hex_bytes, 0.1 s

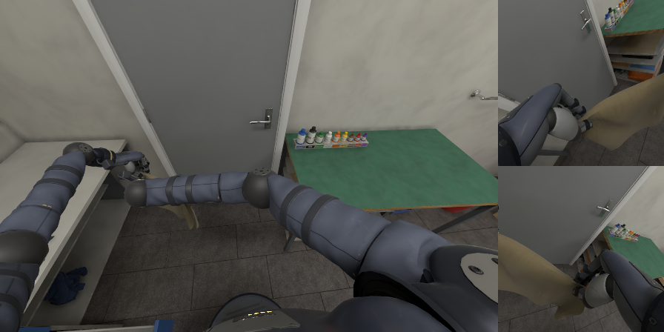R -258 575 364, -11 99 10, 49 -3 87, 2, tips 14 33 124, 22 50 125, 4 51 124, -13 48 122, -27 49 110. L -429 573 463, 14 99 -4, -49 3 -87, 3, tips 21 -32 124, 21 -51 126, 7 -48 125, -13 -47 122, -28 -49 109. Base. Head -14 49. Camera 1224, 0 75 66, 100 0 0

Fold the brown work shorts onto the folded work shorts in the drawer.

800800800800800800FFF800800800800800800800800800800800800800800800800800800800800800FF6800800800800800800800800800800800800800800800832801880800800
